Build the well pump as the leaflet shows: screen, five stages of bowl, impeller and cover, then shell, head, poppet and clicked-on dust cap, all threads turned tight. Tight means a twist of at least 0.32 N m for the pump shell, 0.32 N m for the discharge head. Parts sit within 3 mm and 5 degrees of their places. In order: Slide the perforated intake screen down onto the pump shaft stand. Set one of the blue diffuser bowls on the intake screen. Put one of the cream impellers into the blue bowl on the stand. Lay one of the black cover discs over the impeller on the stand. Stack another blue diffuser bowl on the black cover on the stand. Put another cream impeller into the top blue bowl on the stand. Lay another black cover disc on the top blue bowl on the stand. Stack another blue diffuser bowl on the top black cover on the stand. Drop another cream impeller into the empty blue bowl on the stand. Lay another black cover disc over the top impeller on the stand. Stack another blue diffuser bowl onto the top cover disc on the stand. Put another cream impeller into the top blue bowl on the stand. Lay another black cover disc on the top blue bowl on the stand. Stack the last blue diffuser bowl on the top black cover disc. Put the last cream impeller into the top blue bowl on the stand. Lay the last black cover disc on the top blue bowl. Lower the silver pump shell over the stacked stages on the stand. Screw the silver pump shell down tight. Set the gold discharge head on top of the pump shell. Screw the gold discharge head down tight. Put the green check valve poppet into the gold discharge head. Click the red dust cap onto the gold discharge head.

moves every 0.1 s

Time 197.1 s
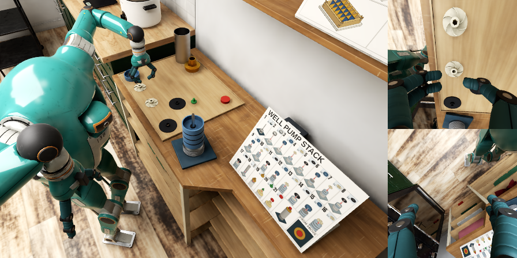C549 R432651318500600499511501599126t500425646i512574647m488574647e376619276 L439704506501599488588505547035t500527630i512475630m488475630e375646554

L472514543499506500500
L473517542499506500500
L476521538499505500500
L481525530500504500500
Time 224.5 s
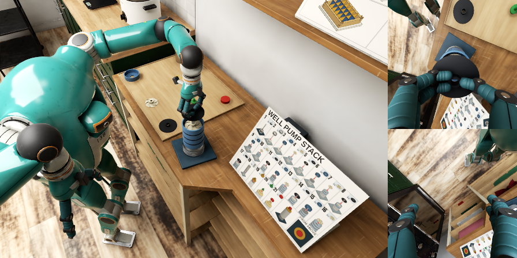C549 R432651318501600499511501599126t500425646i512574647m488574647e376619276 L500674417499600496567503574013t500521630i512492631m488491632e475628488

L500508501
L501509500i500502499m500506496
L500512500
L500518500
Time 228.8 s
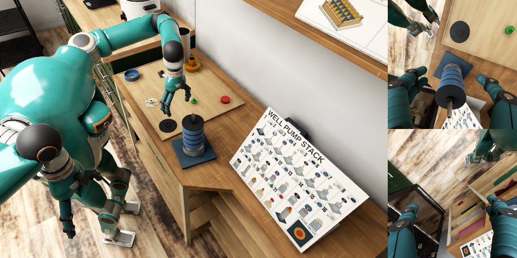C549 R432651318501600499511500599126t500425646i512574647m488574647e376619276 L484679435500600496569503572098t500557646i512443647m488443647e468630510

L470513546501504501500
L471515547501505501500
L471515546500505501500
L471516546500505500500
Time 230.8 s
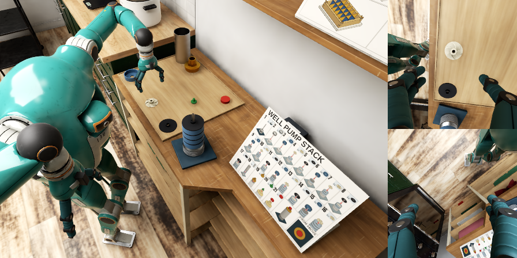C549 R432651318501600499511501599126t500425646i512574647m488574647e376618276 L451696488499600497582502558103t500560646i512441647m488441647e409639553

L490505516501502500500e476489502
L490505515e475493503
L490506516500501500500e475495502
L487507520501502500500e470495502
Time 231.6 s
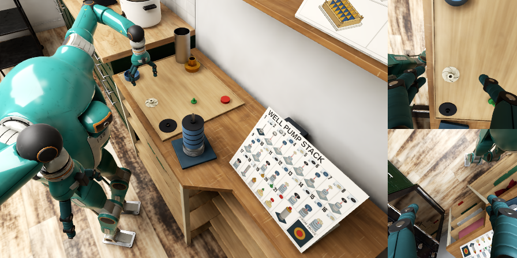C549 R432651318501600499511501599126t500425646i512574647m488574647e376619276 L439702509499600499586501552103t500560646i512441647m488441647e379641554

L471516545501505500500e437523486
L470516546501505500500e443515481
L471515546501505500500e450519478
L471515547501505500500e457520477
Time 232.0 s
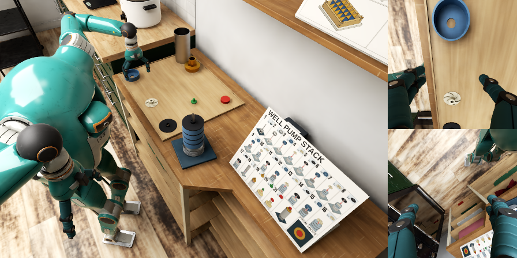C549 R432651318501600499511501599126t500425646i512574647m488574647e376619276 L428708526500600499589501546103t500560646i512441647m488441647e354650547

L471515546501505500500e464518477
L471515545501505500500e472520478
L474514538501504500500e479516481
L480510527501503500500
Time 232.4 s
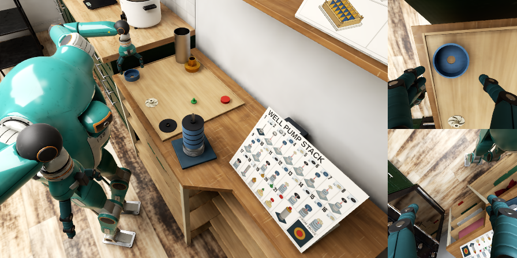C549 R432651318501600499511501599126t500425646i512574647m488574647e376619276 L415715548500600499592500540103t500560646i512441647m488441647e341658538

L487506515
L495502506
hold
hold
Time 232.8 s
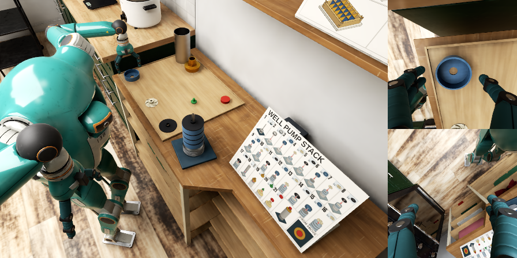C549 R432651318501600499511501599126t500425646i512574647m488574647e376619276 L412716552500600500592500538103t500560646i512441647m488441647e339658536

L500500500
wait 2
L501501500
L502504499
L503509497
L505516495
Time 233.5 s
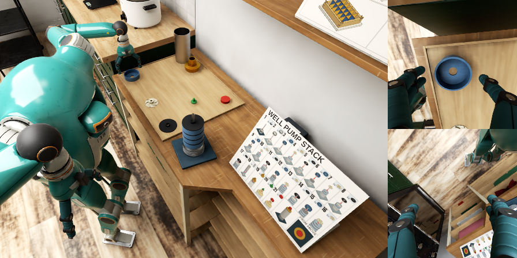C549 R432651318501600499511501599126t500425646i512574647m488574647e376619276 L412718552500600500592500538103t500560646i512441647m488441647e339659536

L505520495
L503520497
L502516499
L500509499
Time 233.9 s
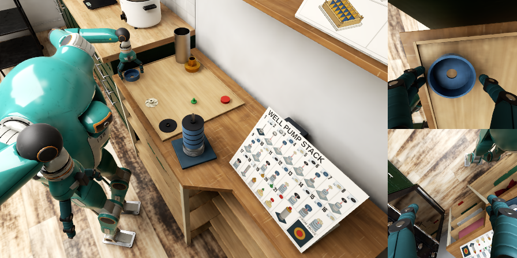C549 R432651318501600499511501599126t500425646i512574647m488574647e376619276 L414726550500600500592500538103t500560646i512441647m488441647e341662536

L500503500
hold
hold
hold
Lt500490500i500507500m500507500
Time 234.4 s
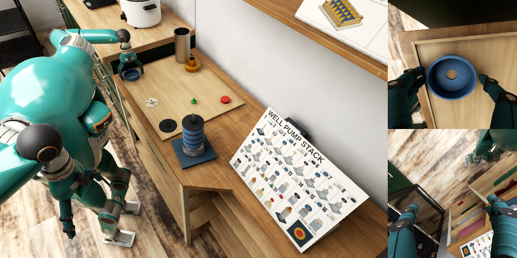C549 R432651318501600499511501599126t500425646i512574647m488574647e376619276 L414727550499600500592501538103t500560646i512440647m488440647e341663536

Lt500487500i500511500m500511500
Li500511500m500511500
Li500511500m500512500
Lt500504500i500499500m500505500
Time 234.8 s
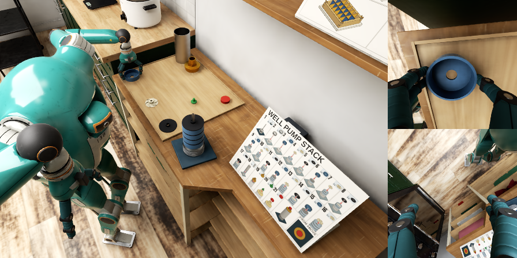C549 R432651318501600499511501599126t500425646i512574647m488574647e376619276 L414727550499600500592501538084t500549646i512449647m488449647e341663536

Lt500505500i500501500m500501500
Lt500497500i500504500m500503500
Lt500488500i500513500m500512500
Lt500485500i500514500m500513500e500506498
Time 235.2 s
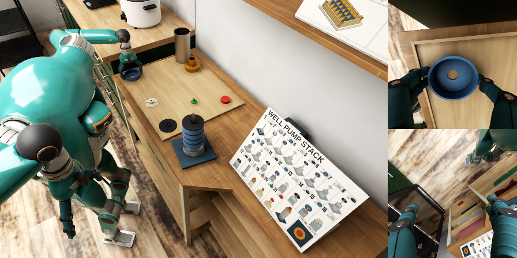C549 R432651318501600499511501599126t500425646i512574647m488574647e376619276 L414727550500600500592500538082t500551646i512452647m488453647e341663536

Lt500486499i500513499m500513499e499516494
Lt500485499e501522492
L500499500e501518493
L500495500e500503499
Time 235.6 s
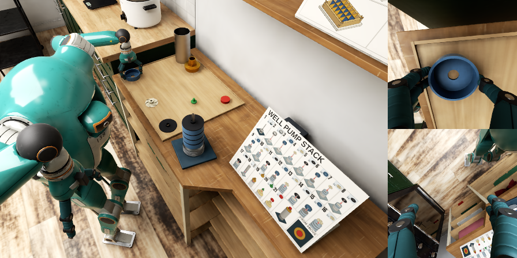C549 R432651318501600499511501599126t500425646i512574647m488574647e376619276 L414727550500600500592500538081t500552645i512454647m488454647e341670533

L502489498e500492504
L507484493
L514481484500499500500
L521480472500497500500
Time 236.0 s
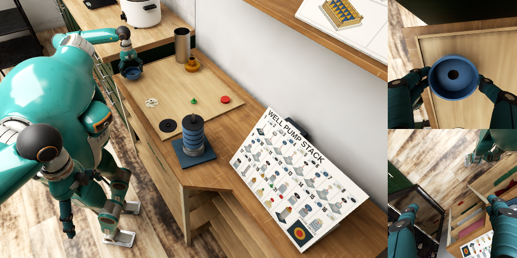C549 R432651318501600499511501599126t500425646i512574647m488574647e376619276 L417721547500600500592500539081t500551645i512454647m488454647e343667536

L525480464500496500500e523496517
L527480460500496500500e528485523
L528479458499495500500e537490523
L528479457499495500500e544501520
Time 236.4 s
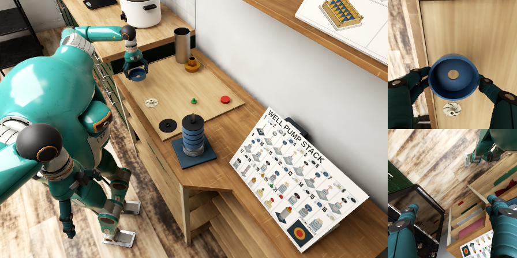C549 R432651318501600499511501599126t500425646i512574647m488574647e376619276 L426713532500600501590500544081t500551645i512454647m488454647e355664544

L529479458499495500500
L529479458499495500500
L528479458499495500500
L527479458499496500500
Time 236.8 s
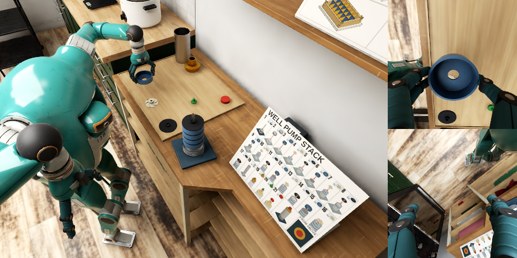C549 R432651318501600499511501599126t500425646i512574647m488574647e376619276 L440703512500600501586500551081t500551645i512454647m488454647e379661552

L528479458499496500500
L528479457499495500500
L525481463499495500500
L517487476
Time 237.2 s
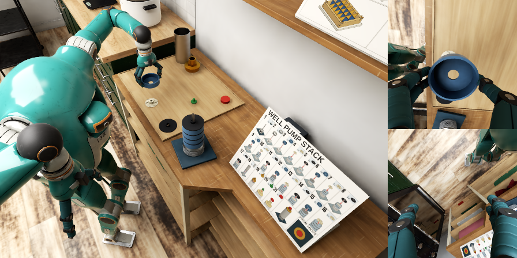C549 R432651318501600499511501599126t500425646i512574647m488574647e376619276 L449696496500600501583500555081t500551645i512454647m488454647e406642553

L510493486499498500500
L507496489
L507495490
L508495489499499500500e512478494
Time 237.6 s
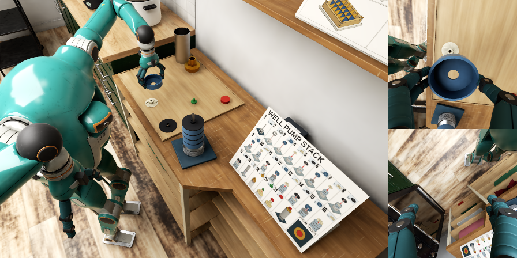C549 R432651318501600499511501599126t500425646i512574647m488574647e376619276 L454692489499600501582500558081t500551645i512454647m488454647e413628550

L508495490e512489496
L507495490499498499500e514507498
L507495489
L511492483500498500500
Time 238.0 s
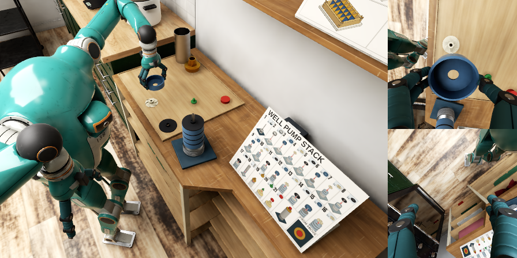C549 R432651318501600499511501599126t500425646i512574647m488574647e376618276 L457690485500600500580500560081t500551645i512454647m488454647e419630549

L517488476500498500500
L520485470500497500500
L523482465500496500500
L526479460500496500500e557512463
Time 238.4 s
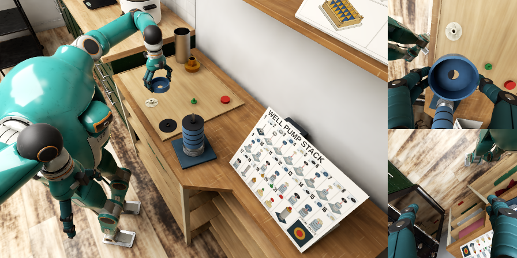C549 R432651318501600499511501599126t500425646i512574647m488574647e376618276 L465684472500600500577500564081t500551645i512454647m488454647e440644540

L528478458500496500500
L528479458500496500500
L527479458500495500500
L527479458500495500500
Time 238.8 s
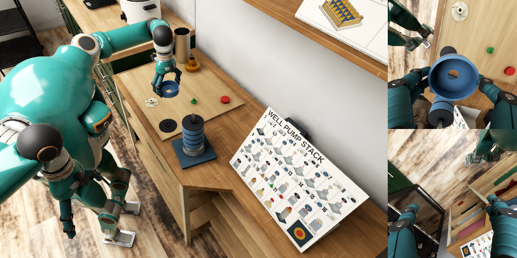C549 R432651318501600499511501599126t500425646i512574647m488574647e376618276 L475676457499600500574500568081t500551645i512454647m488454647e461645521

L527479458500496499500e530484457
L528481458499496499500e523471462
L529485457499497499500e517463464
L529489457499497500500e513463463
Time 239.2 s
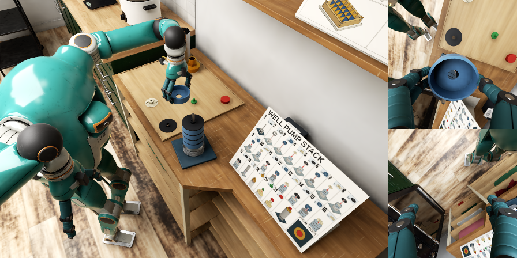C549 R432651318501600499511501599126t500425646i512574647m488574647e376619276 L488667436499600500569500573081t500551645i512454647m488454647e471634503

L527494459e510465464
L525499463e507470467
L519501473499500499500e505483474
L513500482
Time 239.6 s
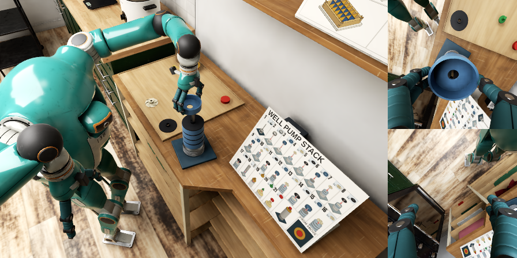C549 R432651318500600499511501599126t500425646i512574647m488574647e376619276 L498666421499600500567500574081t500551645i512454647m488454647e474622489

L506501491
hold
L501500500500500499500
hold
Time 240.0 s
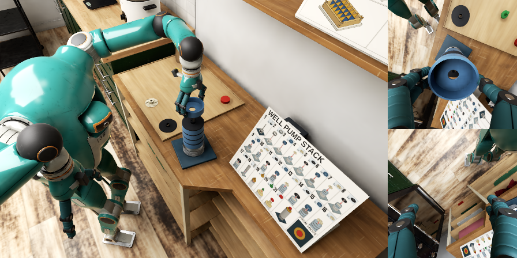C549 R432651318501600499511501599126t500425646i512574647m488574647e376619276 L500666418500600500567500574081t500551645i512454647m488454647e475622486

L500500500
hold
hold
L500504500
L500510500
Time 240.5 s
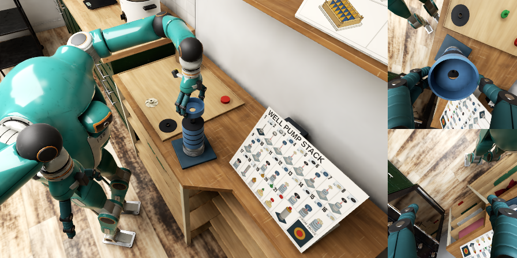C549 R432651318501600499511501599126t500425646i512574647m488574647e376619276 L500667418500600500567500574081t500551645i512454647m488454647e475622486

L500518500
L501524500
L500525500
L500522500
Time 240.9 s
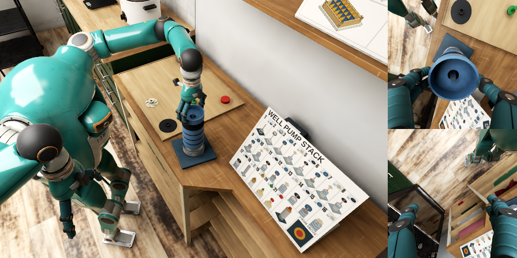C549 R432651318501600499511501599126t500425646i512574647m488574647e376619276 L500677418500600500567500574081t500551645i512454647m488454647e476627487

L500515500
L500510500
L500507500
L500507500
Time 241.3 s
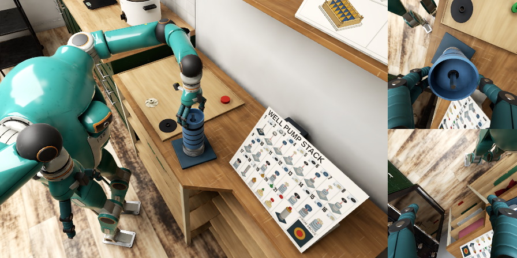C549 R432651318501600499511501599126t500425646i512574647m488574647e376619276 L500681418500600500567500574081t500551645i512454647m488454647e476630488

hold
L500502500
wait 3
Lt500493500i500506500m500506500
Lt500501500i500500501m500500501
Lt500501500i500498500m500498500
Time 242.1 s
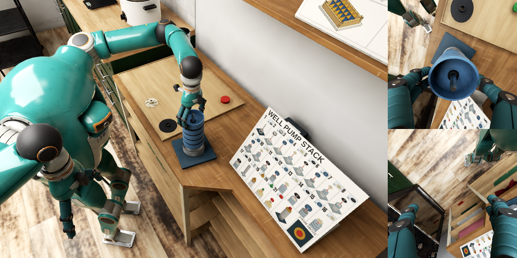C549 R432651318501600499511501599126t500425646i512574647m488574647e376619276 L500682418500600500567500574082t500552645i512453647m488454647e476631488

Lt500502500i500497500m500497500
Lt500503500i500496500m500496500
Lt500507500i500492500m500492500
Lt500504500
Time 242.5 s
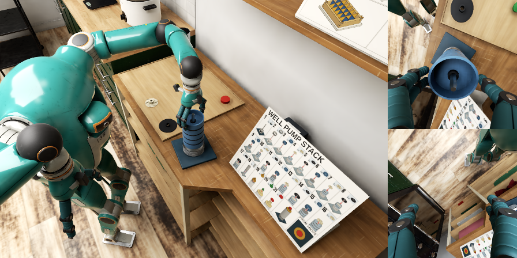C549 R432651318501600499511501599126t500425646i512574647m488574647e376619276 L500682418500600500567500574094t500558645i512447647m488447647e476631488

hold
Lt500499500
hold
L500498500
L500492500
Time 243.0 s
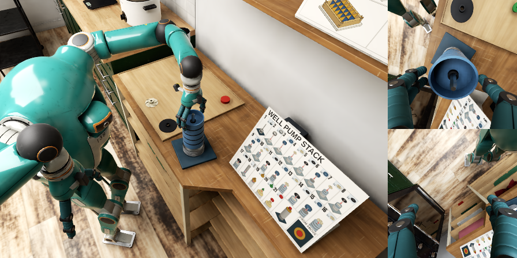C549 R432651318501600499511501599126t500425646i512574647m488574647e376619276 L500682418500600500567500574096t500557645i512444647m488444647e476630488

L500487500
L500483500
L500486500
L500492500
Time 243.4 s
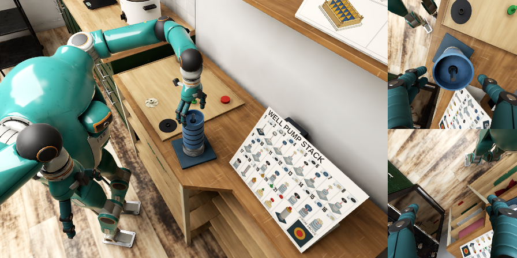C549 R432651318501600499511501599126t500425646i512574647m488574647e376619276 L500676418500600500567500574096t500557645i512444647m488444647e476627487

hold
hold
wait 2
L495499505t500491500i500507500m500508500
L488497511t500487499i500511500m500511500
